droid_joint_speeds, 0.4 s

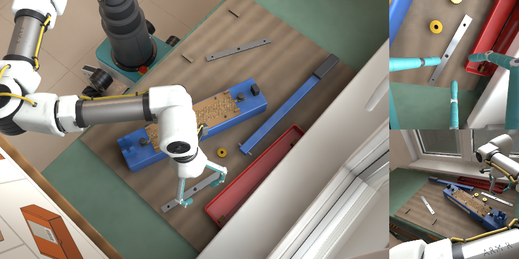R joints 105 65 -94 105 84 -86 62, 640 -412 72, 16 -7 -98, 91 -36 18, 63, tips 0 -35 183, 33 19 192, -35 20 196. Torso joints 240. Base. Camera 818 -594 1136, -24 27 -93, 82 57 -5

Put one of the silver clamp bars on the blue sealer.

[-0.03, 0.02, -0.04, 0.01, -0.04, 0.07, 0.01, 0.75, 0.000, 0.014, -0.013, -0.020, -0.011, -0.038, 0.017, -0.010, -0.045, 0.000, 0.000, 0.000, 0.000]
